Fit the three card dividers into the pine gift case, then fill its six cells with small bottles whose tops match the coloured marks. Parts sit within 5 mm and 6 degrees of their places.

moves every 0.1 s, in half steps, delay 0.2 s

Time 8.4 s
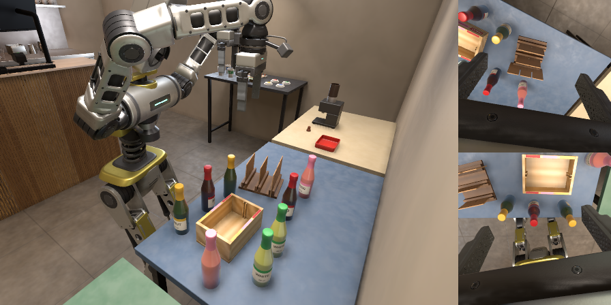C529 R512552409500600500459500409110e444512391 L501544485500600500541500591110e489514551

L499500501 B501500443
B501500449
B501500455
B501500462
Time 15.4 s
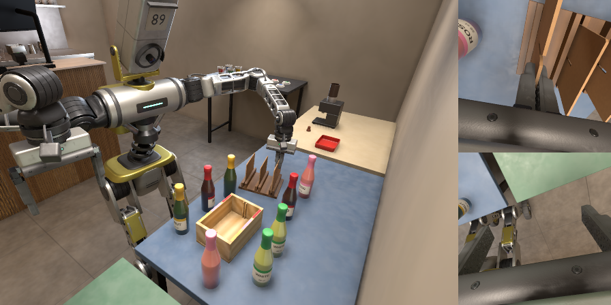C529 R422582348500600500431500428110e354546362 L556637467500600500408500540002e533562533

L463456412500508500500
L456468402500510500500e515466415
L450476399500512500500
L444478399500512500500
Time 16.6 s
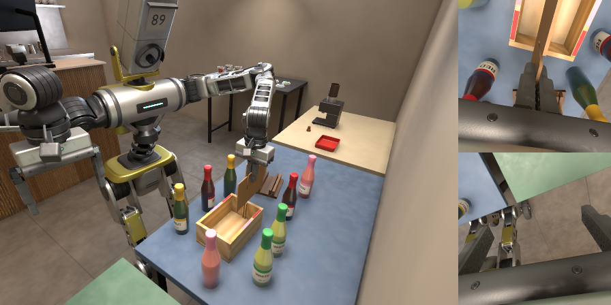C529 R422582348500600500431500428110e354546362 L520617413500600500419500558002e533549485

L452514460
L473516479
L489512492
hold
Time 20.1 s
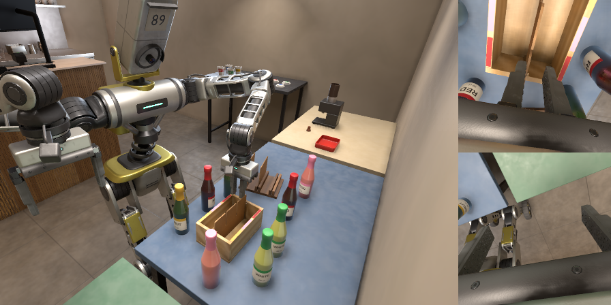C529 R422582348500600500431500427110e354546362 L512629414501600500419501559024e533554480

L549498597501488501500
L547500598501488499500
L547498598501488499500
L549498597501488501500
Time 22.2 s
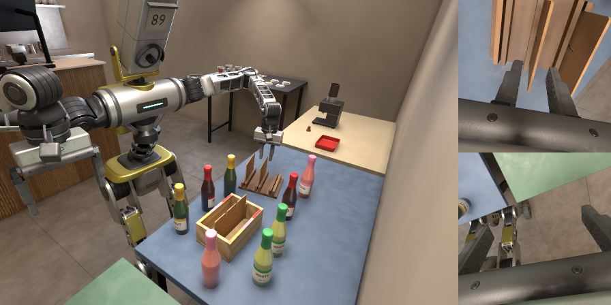C529 R422582348500600500431500427110e354546362 L544635478500600500408500539031e527565546

L500516500
hold
hold
L500498500500500500469
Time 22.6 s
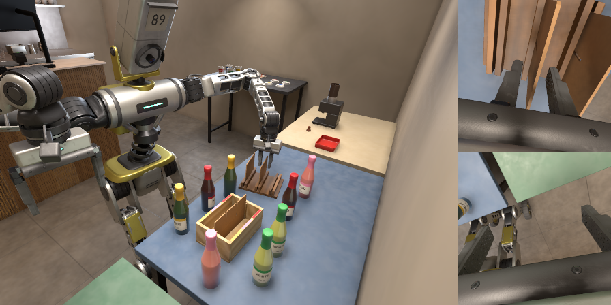C529 R422582348500600500431500427110e354546362 L544643478500600500408500539031e528566544

hold
hold
hold
hold
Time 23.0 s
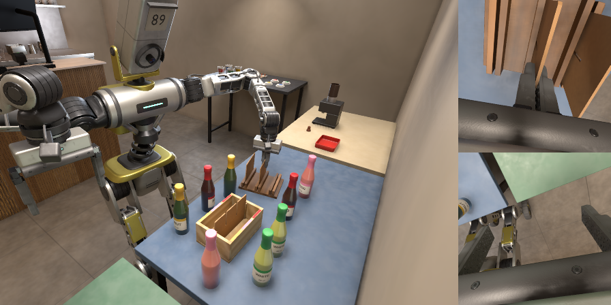C529 R422582348500600500431500428110e354546362 L544643478500600500408500539002e528566544

hold
L500490500
L500476500
L499454499
L496436493500498500500
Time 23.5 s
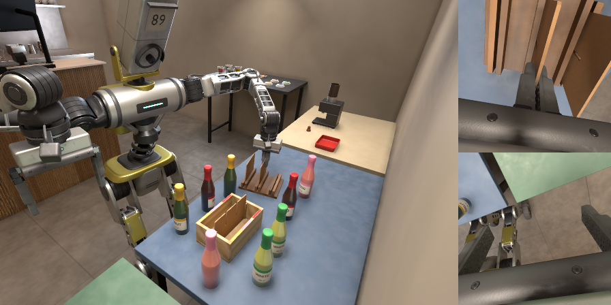C529 R422582348500600500431500427110e354546362 L544641478500600500408500539002e527566545

L487426476500492500500
L475428457500484500500
L466440440501476499500
L460452432500468500500
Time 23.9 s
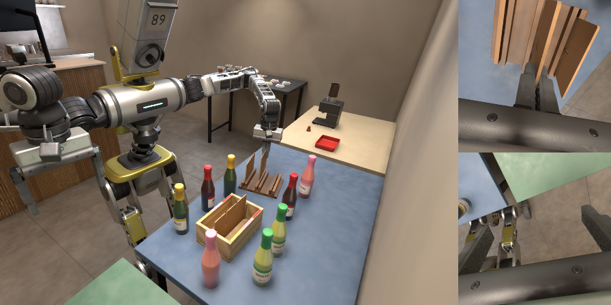C529 R422582348500600500431500428110e354546362 L542628474500600500407500535002e527564545

L459466430500464500500
L462476436500464500500
L463482437499462501500
L463484437499462501500
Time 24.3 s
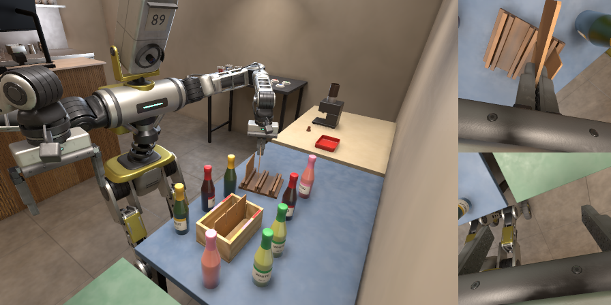C529 R422582348500600500431500428110e354546362 L534618460501600501401501513002e532557533

L463484437499462501500
L463486437500462500500e506470431
L463486437500464500500
L465484436500464500500
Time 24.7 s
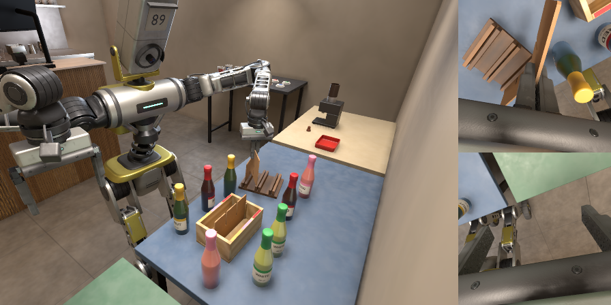C529 R422582348500600500431500427110e354546362 L526615447500600500401500485002e535552519

L465484436500462500500
L463486437500462500500
L463486437497464500500
L463486437497464500500
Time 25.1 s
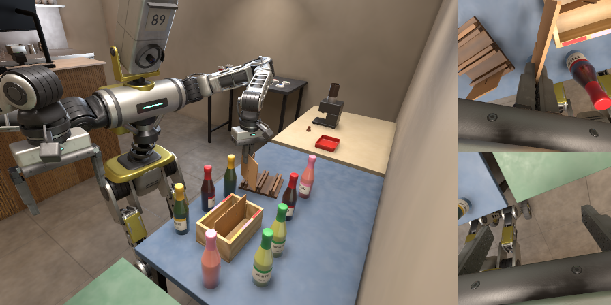C529 R422582348500600500431500427110e354546362 L518611433500600501409501458002e535546504

L463486437500462500500e479478433
L460486434500462500500e474478428
L456486425500464500500e467482421
L454492417500468500500
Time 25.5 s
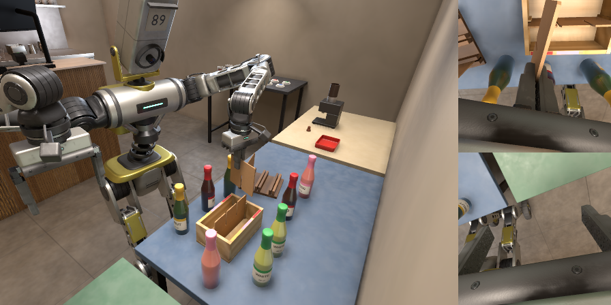C529 R422582348500600500431500427110e354546362 L510609420500600501424501435002e532542489

L456504422500478500500
L460514434497488500500
L474520458497494500500
L488520480
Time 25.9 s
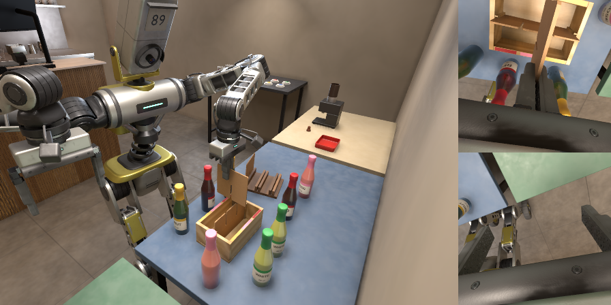C529 R422582348500600500431500428110e354546362 L500608403500600501438501421002e524541471

L497514494
L501506499
hold
hold
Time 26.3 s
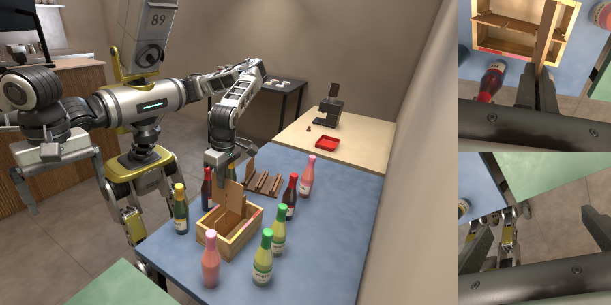C529 R422582348500600500431500427110e354546362 L498611399500600500440500420002e521543465

L501508501
L501520501
L501528501
L501532501
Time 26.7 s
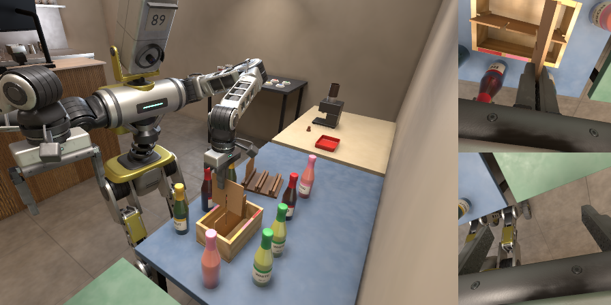C529 R422582348500600500431500427110e354546362 L498613399500600500440500420002e521543465

L500538500
L499546501
L500552500
L500556500
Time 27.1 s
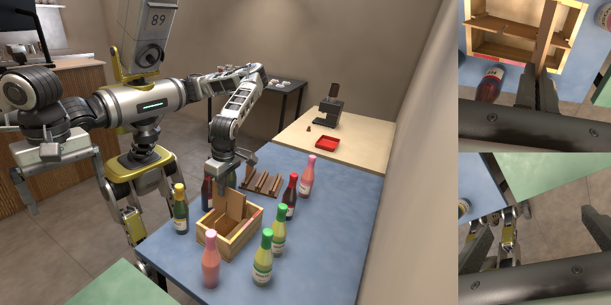C529 R422582348500600500431500428110e354546362 L498620399500600500440500420002e522546465

L500558500
L500560500
L500558500
L500554500
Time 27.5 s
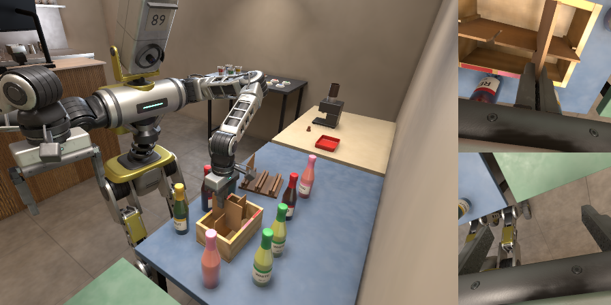C529 R422582348500600500431500428110e354546362 L498631399500600500440500420002e523552462

L500542500
L500528500
L500514500
hold
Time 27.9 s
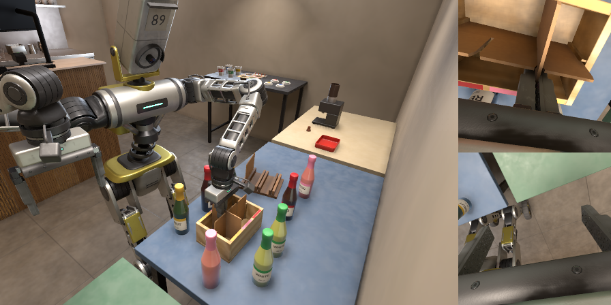C529 R422582348500600500431500428110e354546362 L498643399500600500440500420002e523558460

hold
hold
L500504500500502500520
hold
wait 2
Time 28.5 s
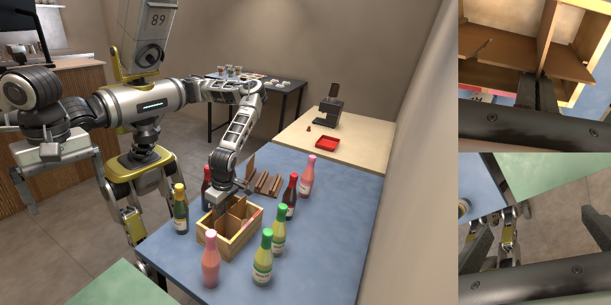C529 R422582348500600500431500427110e354546362 L498643399500600500440500420002e523559460

L500490500
L500476500
L503454503
L507428510500502500500e505454521
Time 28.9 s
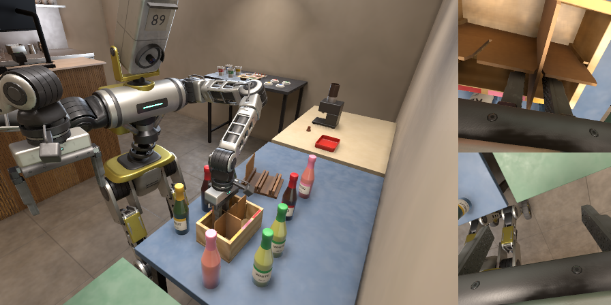C529 R422582348500600500431500428110e354546362 L498643399500600500439500421022e523559460

L518420528500510500500
L532432553500520500500
L545454568500528500503
L548474571500534500500
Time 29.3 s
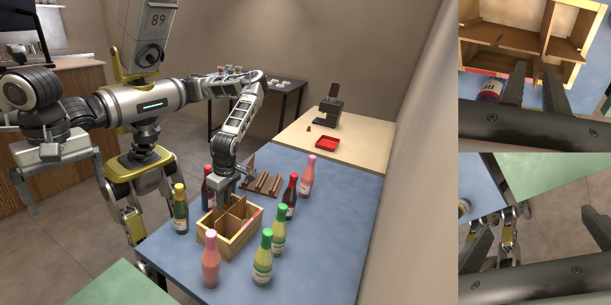C529 R422582348500600500431500427110e354546362 L500630402500600500437500423022e524551465

L544490567501538501505
L541498564503540500500
L538500564501538499500
L535500564500538500500
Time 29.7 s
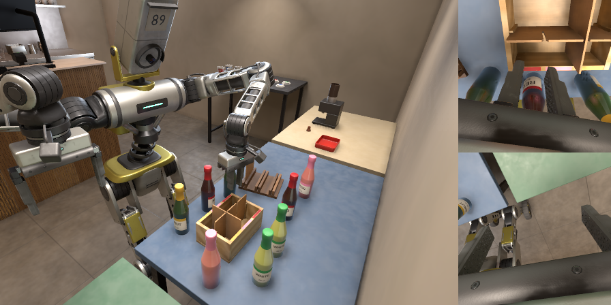C529 R422582348500600500431500427110e354546362 L509623416500600500420500440027e532548482

L534502566500538500503
L533502567500538500500e507502571
L531502569500538500500
L525502569500538500500
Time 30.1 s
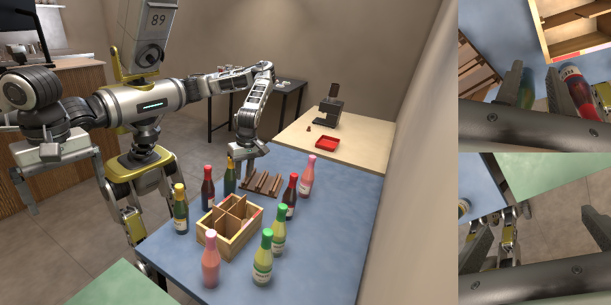C529 R422582348500600500431500427110e354546362 L516623428500600500408500462030e536550497

L524504570503538500500
L521504570503538500500
L517506572500538500500
L516506573500538500500
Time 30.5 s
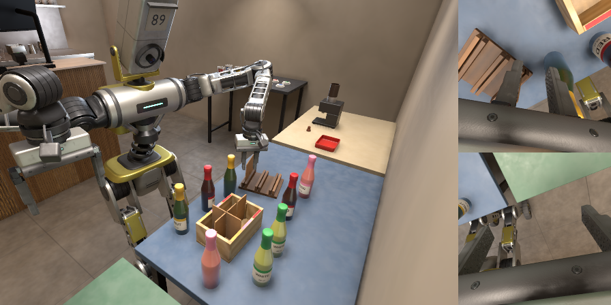C529 R422582348500600500431500427110e354546362 L523624445500600500400500493030e536551514

L514506578500538500500
L515508586501538499500
L515512594501534499500
L513514596501526501500
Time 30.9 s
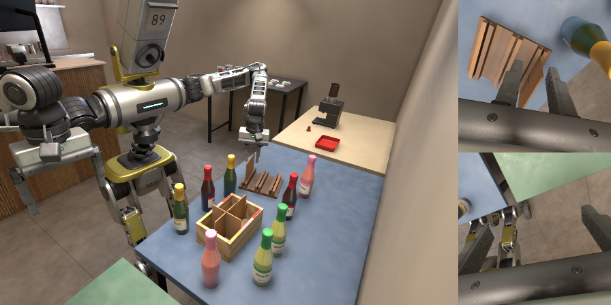C529 R422582348500600500431500427110e354546362 L527625461500600499402500521030e533557532

L512516580501516501500
L508518552
L505516527
L502508510
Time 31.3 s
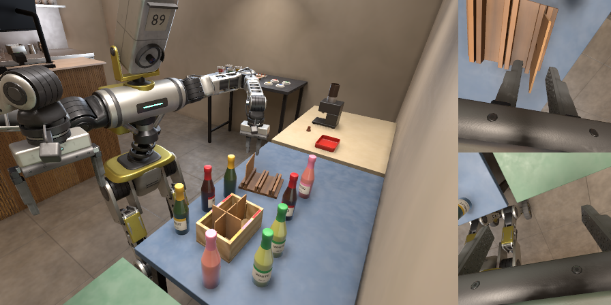C529 R422582348500600500431500427110e354546362 L530628480500600500408500540030e522567552

hold
hold
L500510500
L500524500
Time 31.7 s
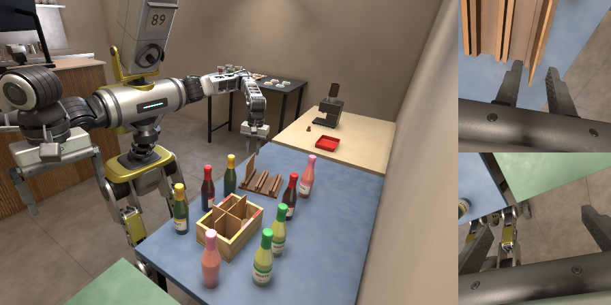C529 R422582348500600500431500428110e354546362 L530630484500600500408500540030e520569555

L500544500
L500556500
L500550500
L500534500
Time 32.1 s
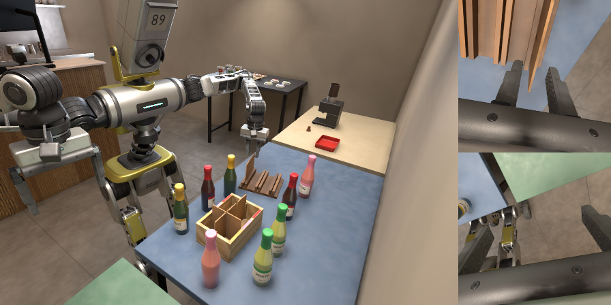C529 R422582348500600500431500427110e354546362 L530635484500600500408500540030e520569554

L499516499
hold
hold
L499500501500498500470
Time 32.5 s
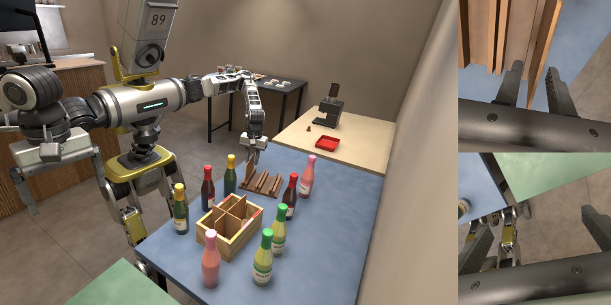C529 R422582348500600500431500427110e354546362 L530643484500600500408500540030e522569553

hold
L500500500500500500500
hold
hold
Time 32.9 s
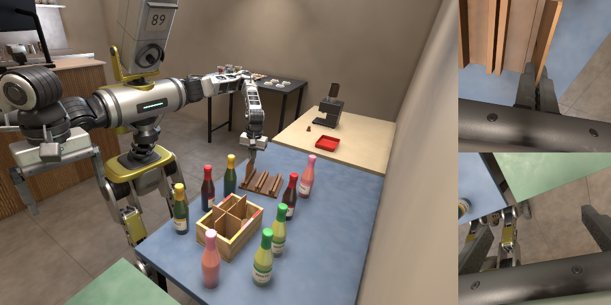C529 R422582348500600500431500427110e354546362 L530643484500600500408500539002e522570553

hold
L500488500
L500472500
L501450496
L501434487500496500500
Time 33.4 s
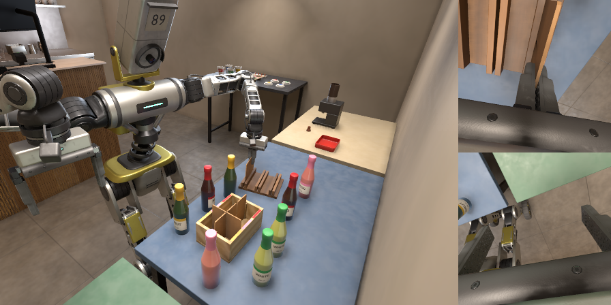C529 R422582348500600500431500427110e354546362 L530643484500600500408500539002e521570553

L498426462500486500500
L496428438500476500500
L497442431500468500500
L497456434500464500500
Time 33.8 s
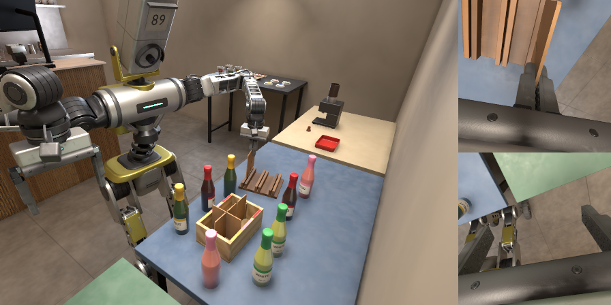C529 R422582348500600500431500427110e354546362 L530629480500600500406500535002e523567551

L499464438500462500500
L497470439500462500500
L494474439500460500500
L493474438499460499500e516466440
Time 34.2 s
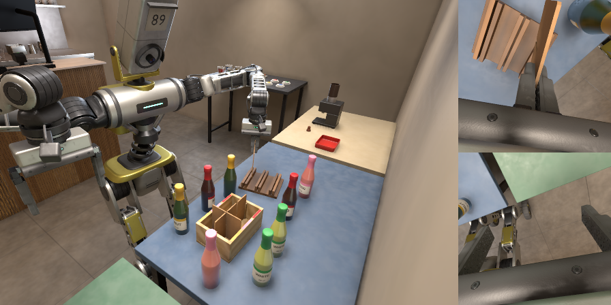C529 R422582348500600500431500428110e354546362 L529619467500600500401500514002e531559537

L492476439497462500500
L489478439499462501500
L485482438500462500500
L482486438500462500500
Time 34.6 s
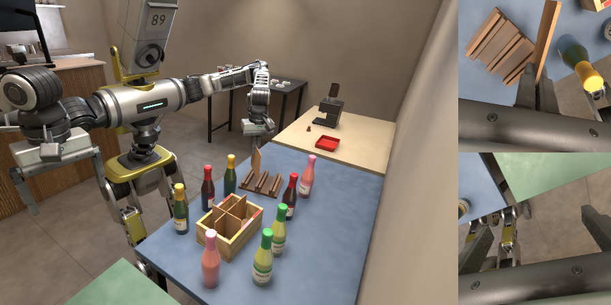C529 R422582348500600500431500427110e354546362 L528614454501600500401501485002e534553524

L478488440500462500500
L475490440500460500500
L472492440499460499500e494478436
L468496438499462499500e492478437
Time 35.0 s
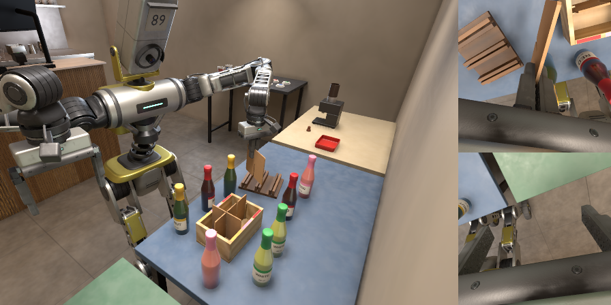C529 R422582348500600500431500428110e354546362 L524610439500600501411500455002e535548510

L462498436500462500500e487482430
L456502430499464501500e483486423
L455506426499472501500
L456508430500480500500
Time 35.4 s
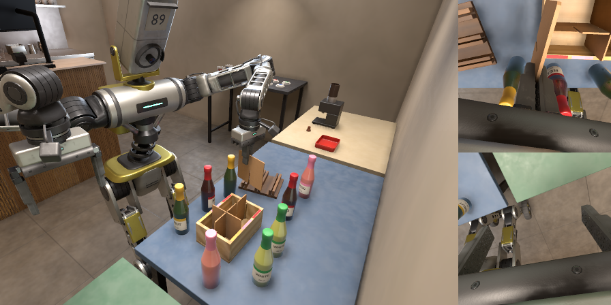C529 R422582348500600500431500427110e354546362 L517608426500600501428501431002e534544495

L468512450
L481514471499496499500
L494510489
hold
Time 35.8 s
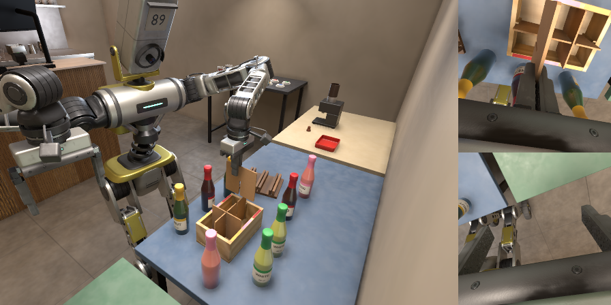C529 R422582348500600500431500428110e354546362 L508610412500600501439501421002e529543480

hold
hold
hold
L500508500500500503500
L499520501
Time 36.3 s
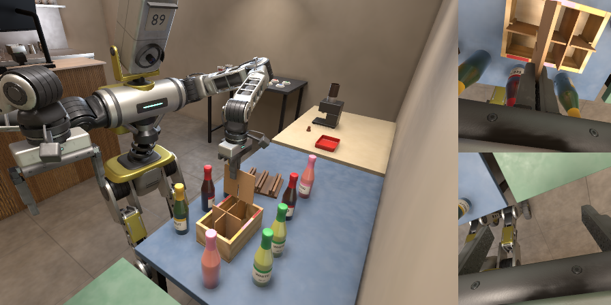C529 R422582348500600500431500427110e354546362 L507612411501600500440500420002e529544478

L499528501
L499532501500502500500
L500538500
L500546500
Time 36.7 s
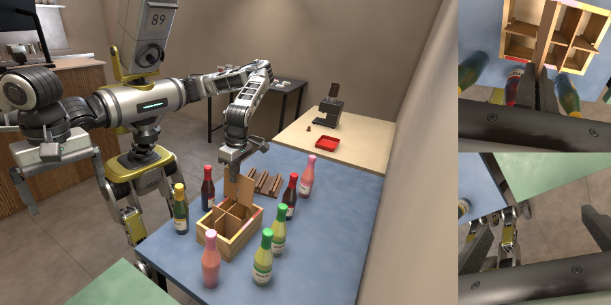C529 R422582348500600500431500428110e354546362 L507616411499600500440500420002e529545478

L500552500
L499556499
L500558500
L500560500
